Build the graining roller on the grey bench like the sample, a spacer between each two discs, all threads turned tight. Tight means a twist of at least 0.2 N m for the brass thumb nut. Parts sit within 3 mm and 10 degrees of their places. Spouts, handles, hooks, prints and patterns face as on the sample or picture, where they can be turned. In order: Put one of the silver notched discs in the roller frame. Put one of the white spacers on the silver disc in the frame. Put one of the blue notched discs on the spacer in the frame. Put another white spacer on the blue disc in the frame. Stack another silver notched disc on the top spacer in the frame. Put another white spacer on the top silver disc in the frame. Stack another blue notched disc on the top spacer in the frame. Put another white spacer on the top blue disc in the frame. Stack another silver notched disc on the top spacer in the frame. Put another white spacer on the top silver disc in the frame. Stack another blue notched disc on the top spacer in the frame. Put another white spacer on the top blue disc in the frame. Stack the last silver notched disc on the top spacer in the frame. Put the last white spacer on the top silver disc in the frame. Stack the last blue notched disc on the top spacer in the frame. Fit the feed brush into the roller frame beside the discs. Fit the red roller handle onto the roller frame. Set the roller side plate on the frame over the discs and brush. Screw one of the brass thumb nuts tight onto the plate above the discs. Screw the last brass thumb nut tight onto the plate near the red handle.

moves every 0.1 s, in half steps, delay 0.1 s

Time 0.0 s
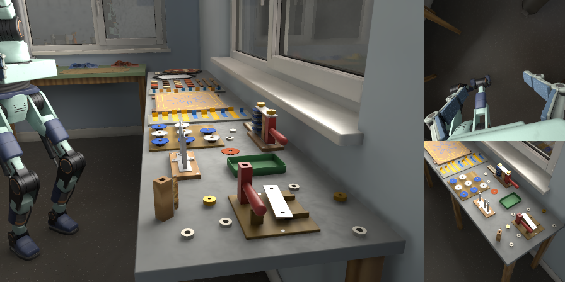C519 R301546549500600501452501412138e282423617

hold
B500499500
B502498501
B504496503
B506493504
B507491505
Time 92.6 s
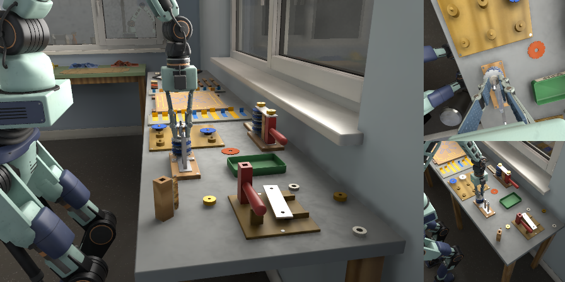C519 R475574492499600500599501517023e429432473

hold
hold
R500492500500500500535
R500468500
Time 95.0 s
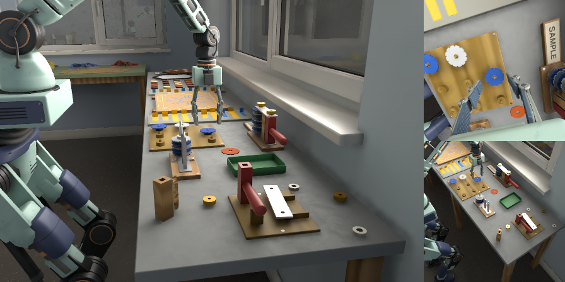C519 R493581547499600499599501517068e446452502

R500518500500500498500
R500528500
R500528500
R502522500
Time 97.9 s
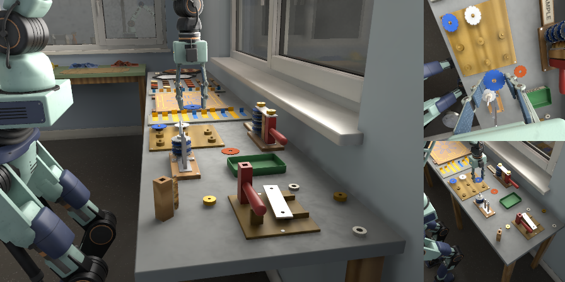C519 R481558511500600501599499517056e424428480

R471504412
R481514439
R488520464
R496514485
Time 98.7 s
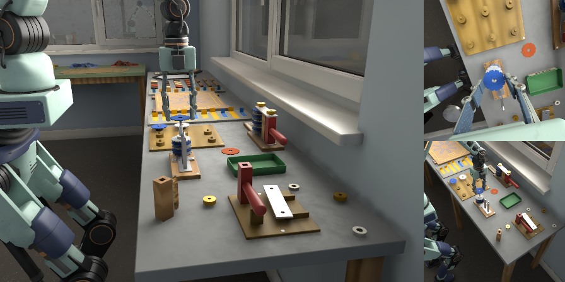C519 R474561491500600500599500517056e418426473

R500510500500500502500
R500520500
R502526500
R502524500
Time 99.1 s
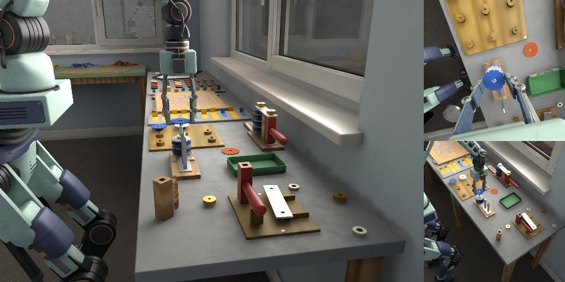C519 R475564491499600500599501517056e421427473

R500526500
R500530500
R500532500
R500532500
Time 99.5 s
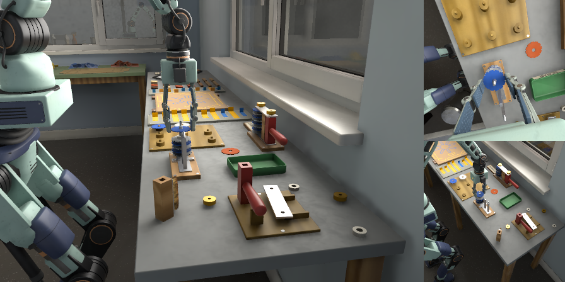C519 R475570491499600500599501517056e425430473

R498522500
R500512500
hold
hold
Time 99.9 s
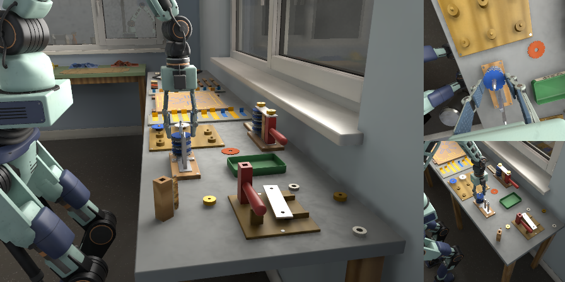C519 R475574491499600500599501517056e428432473

R500500500
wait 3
R500500500500500500510
R500500500500500500508
hold
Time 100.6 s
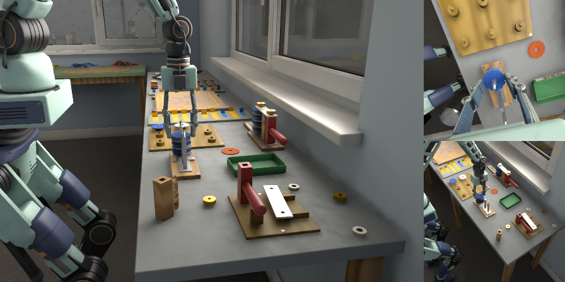C519 R475574491499600500599501517056e428432473

R502500500
R500492500
R500470500
R498442498
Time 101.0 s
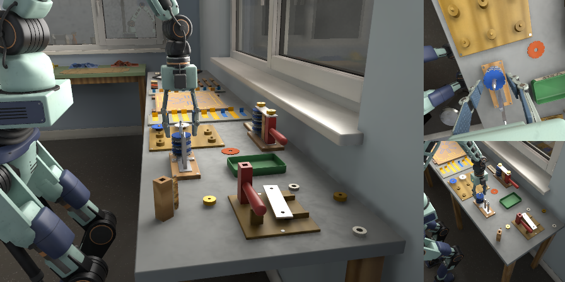C519 R475573491499600500599501517064e428432473

R500420500
R500414500
R500434500
R500456500
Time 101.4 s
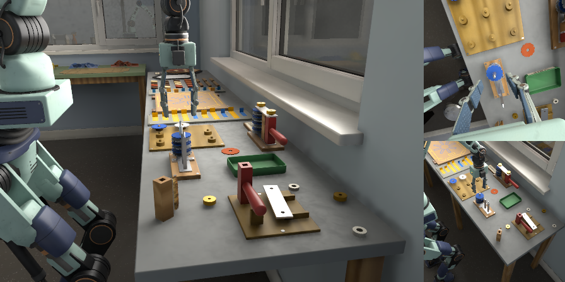C519 R474558491500600500599500517064e417425473

R500480500
R500496500
hold
hold
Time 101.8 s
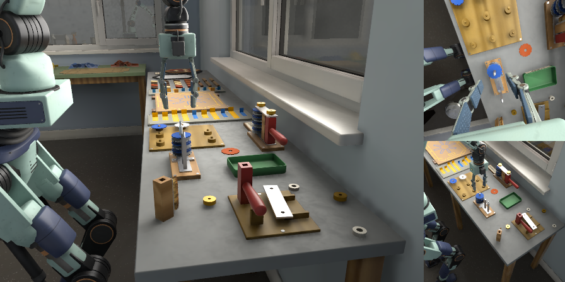C519 R475552491499600500599501517064e413423473

B501499500
B503495500
B508489500
B512482500
B516476500
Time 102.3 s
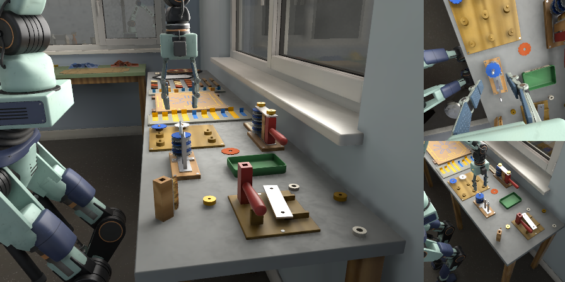C519 R476552489499600500599501517064e415423471

B520471500
B522468500
B523466500
B523466500
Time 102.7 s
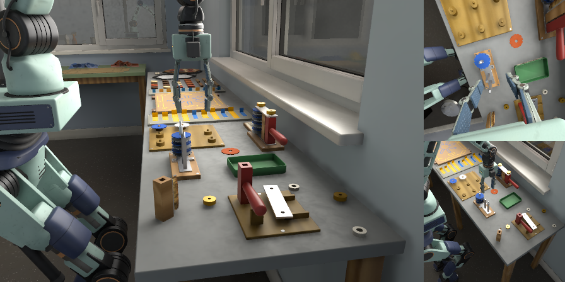C519 R485552481499600500599501517064e425423461

B522467500
B521469500
B519473500
B515479500
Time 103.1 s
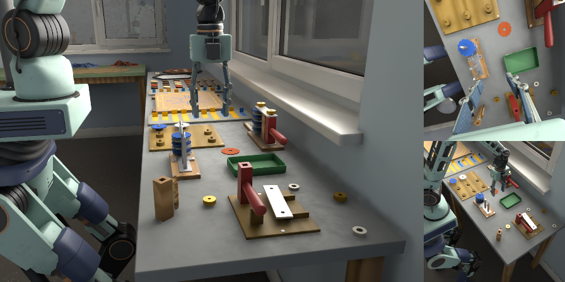C519 R497552468499600500599501517064e437423448

B510485500
B506491500
hold
hold
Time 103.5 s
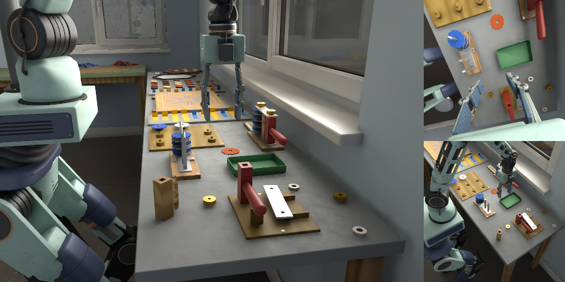C519 R504552460499600500599501517064e443423442

hold
hold
hold
R521500490500502500472
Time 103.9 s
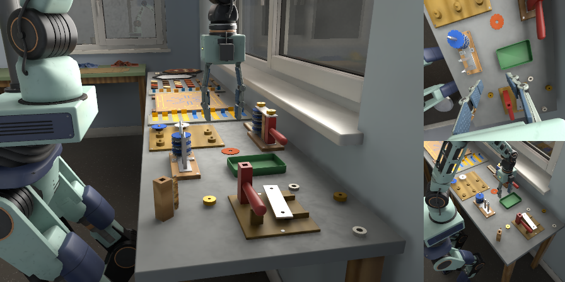C519 R504552460499600500599501517064e443423442

R546500481500506500500
R570504469500510500500
R584508465500510500500
R591516460500512500500
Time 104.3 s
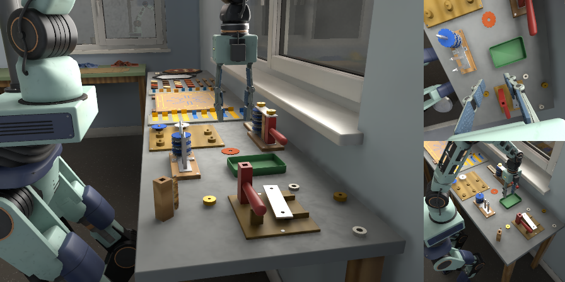C519 R511552457499600500599501514053e448426440

R593526460500512498500
R587536463500512498500
R580548467498512498500
R570564469498512498500
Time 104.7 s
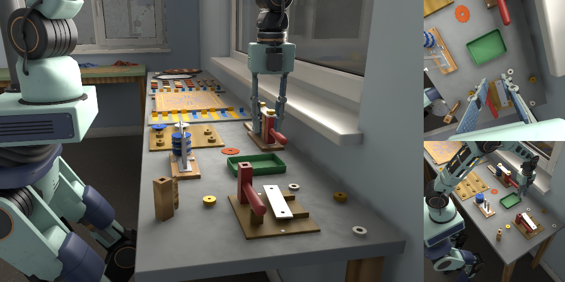C519 R533558448498600501600502504036e463437435

R557578476500512496500
R540584484500512496500
R525584491498510498500
R513568495498508498500
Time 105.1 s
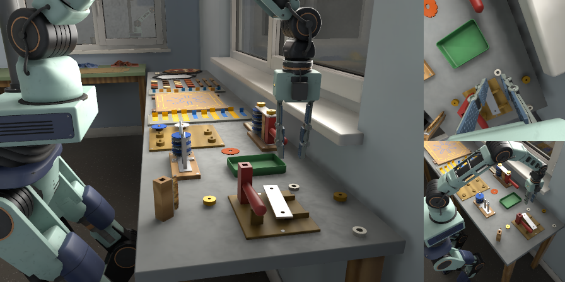C519 R545574443499600501600501495036e476451433

R504544498
R498522500500502498500
hold
hold
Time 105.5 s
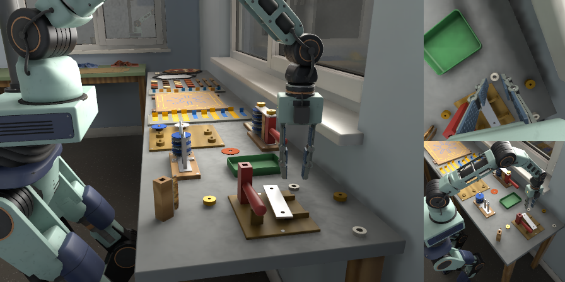C519 R547585442500600500600500491036e481458434

R500498500
R500502500
R502520498
R502536498
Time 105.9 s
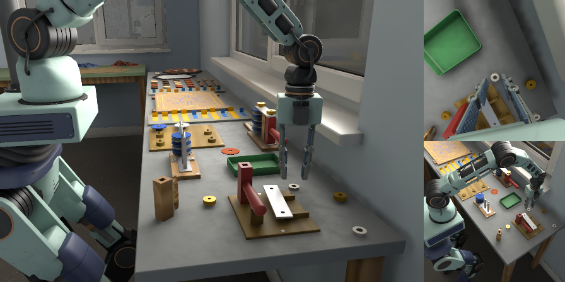C519 R547585442500600500600500491036e481458434

R502534498
R500518500
hold
R500502500
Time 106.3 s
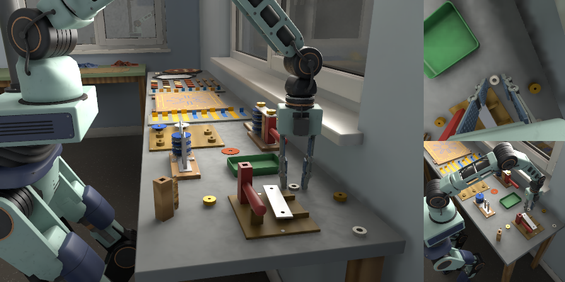C519 R547591442500600500600500491036e483462434

R500500500500500498482
R500500500
R500500500500500500500
hold
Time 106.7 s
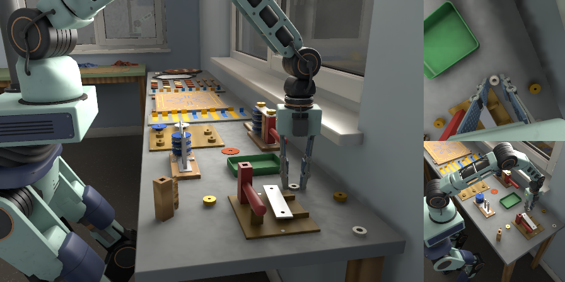C519 R547591442501600500600499491024e483461433

hold
hold
hold
hold
R500474500
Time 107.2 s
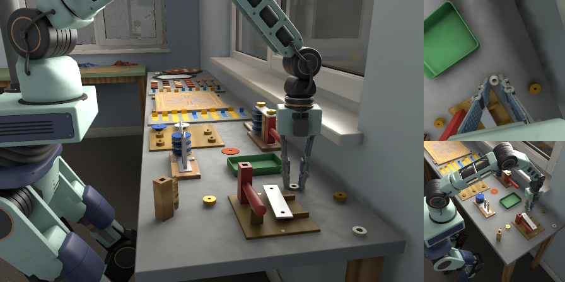C519 R547591442500600500600500491023e483461433

R496446504500498500500
R483420512500494500500
R467410523500492502500
R450414535500492502500
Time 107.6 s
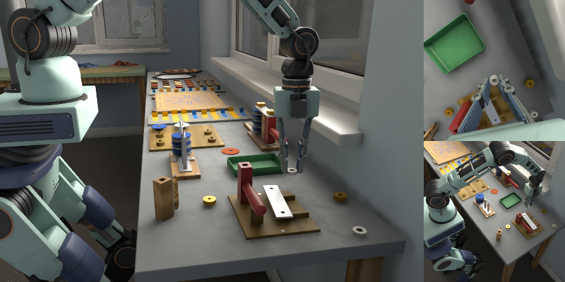C519 R545581443501600500600499493023e478454434

R435430545500492502500
R424444552500492502500
R417456555500492502500
R415466561500492502500
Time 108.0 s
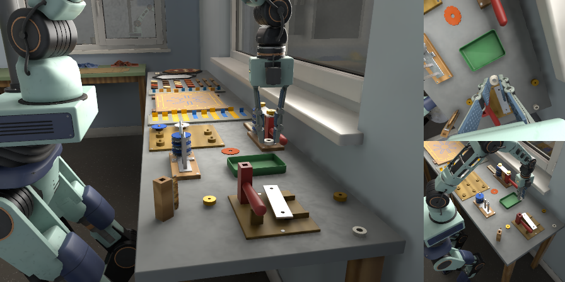C519 R532565452501600500600499499023e466438438

R413474563500492502500
R408480564502492502500
R411484561502492502500
R411488563500492502500
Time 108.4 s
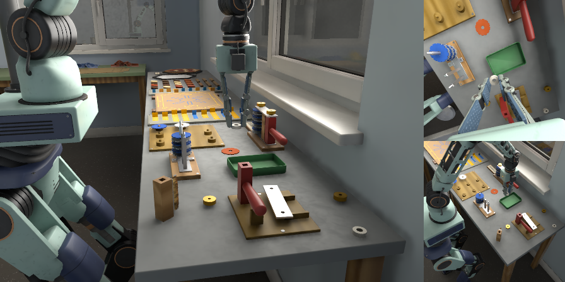C519 R511558467501600500600499506023e452428444

R408490564500492502500
R411494563502492502500
R411498561502492502500
R413502561502492502500
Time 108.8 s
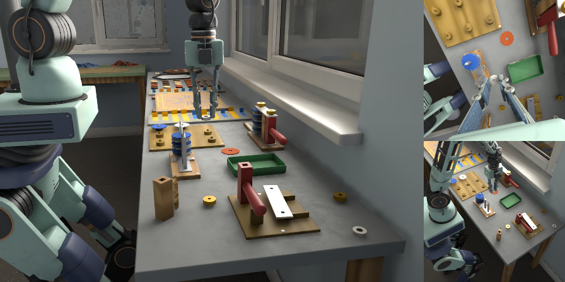C519 R491556480501600500599499512023e441421451

R417506557500492502500
R439514542
R467518523502496502500
R487514511
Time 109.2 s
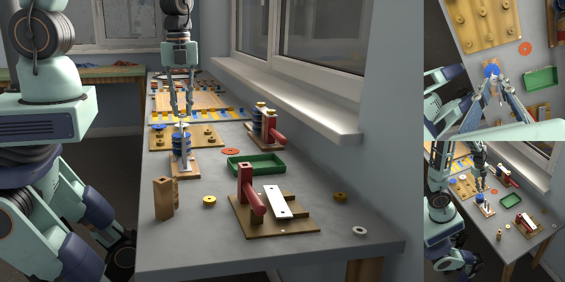C519 R475558491500600499599500517023e434419456

hold
hold
R500500500
R500502500
R500510500
